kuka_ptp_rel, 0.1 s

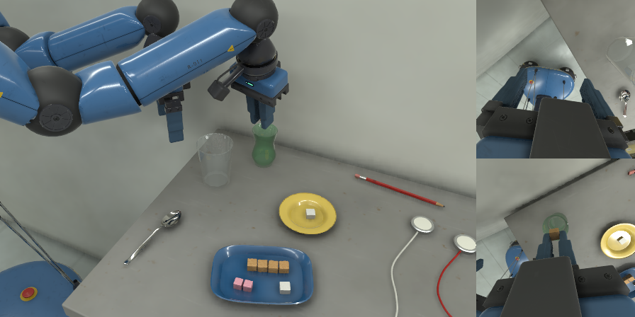R joints -5 40 69 9 -98 -24, 691 -123 122, 17 18 -97, 52 -85 -7, 15. L joints -27 27 85 0 -112 27, 532 -14 79, 0 0 -100, 0 -100 0, 94. Torso joints 659. Camera 408 -773 589, 26 73 -63, 94 -34 0

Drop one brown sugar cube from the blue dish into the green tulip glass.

R: PTP_REL {A1 -0.06, A2 0.21, A3 -0.40, A4 -0.03, A5 0.19, A6 0.03}
R: GRIP(0.0)
